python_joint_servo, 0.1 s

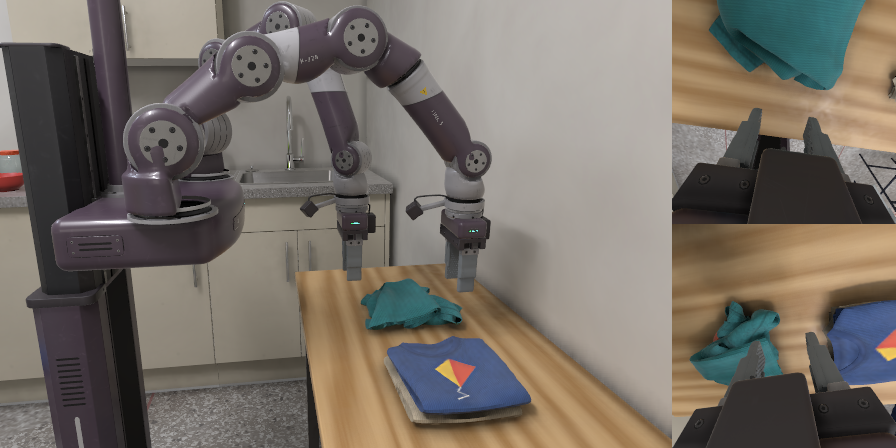R joints -6 51 12 76 6 40 2, 545 -124 116, 1 7 -100, -1 -100 -7, 51. L joints -34 31 26 102 0 21 32, 363 -13 107, 0 0 -100, -3 -100 0, 52. Torso joints 738. Base. Camera 208 -914 421, 13 96 -23, 99 -14 -1
right.servo_j([-0.104, 0.885, 0.216, 1.330, 0.101, 0.693, 0.033])
right.gripper.move(0.051)
left.servo_j([-0.589, 0.550, 0.456, 1.777, 0.005, 0.360, 0.558])
left.gripper.move(0.052)
torso.move(0.738)
base.move(0.000, 0.000, 0.000)

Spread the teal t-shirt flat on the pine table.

right.servo_j([-0.059, 0.877, 0.239, 1.349, 0.274, 0.678, -0.146])
left.servo_j([-0.594, 0.576, 0.461, 1.757, 0.001, 0.345, 0.544])
